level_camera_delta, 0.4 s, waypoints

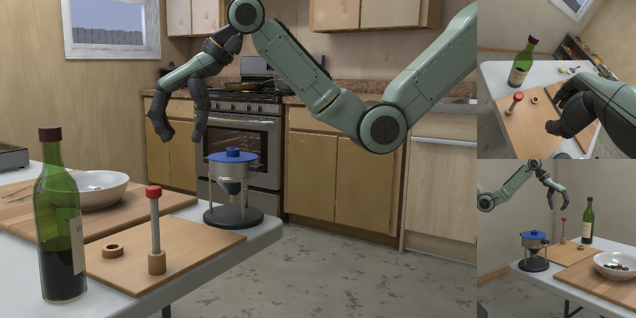R -115 138 890, -2 100 1, -99 -3 12, 41, tips 20 26 149, 28 86 150, 5 86 150, -16 86 145. Camera 403, 0 21 98, 100 1 0

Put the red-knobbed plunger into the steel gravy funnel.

R461528410500500501501t500500500i500499500m500500500r500500500
